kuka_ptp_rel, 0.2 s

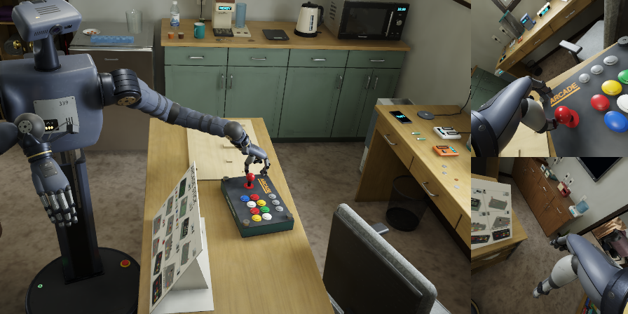R joints 85 29 -70 116 59 -94 65, 499 -34 353, 0 0 -100, 97 26 0, 96, tips 15 -12 123, 21 106 124, 4 106 125, -13 107 122, -28 104 102. L joints -38 38 52 104 22 -77 55, 223 696 104, 0 0 -100, -15 -99 0, 45, tips 10 -14 124, 24 -74 126, 6 -74 125, -10 -40 66, -22 -40 59. Torso joints 769. Base. Camera 1470 -33 1130, -74 38 -55, 41 91 7

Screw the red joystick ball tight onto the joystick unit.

R: PTP_REL {A1 0.01, A2 -0.08, A3 -0.03, A4 -0.08, A5 -0.02, A6 -0.01, A7 0.00}
L: PTP_REL {A1 1.23, A2 1.35, A3 -0.71, A4 -2.10, A5 0.16, A6 0.39, A7 -0.21}
L: GRIP(38.7)
L: SET_thumb({thumb_x 1.6, thumb_y -2.3, thumb_z -0.2})
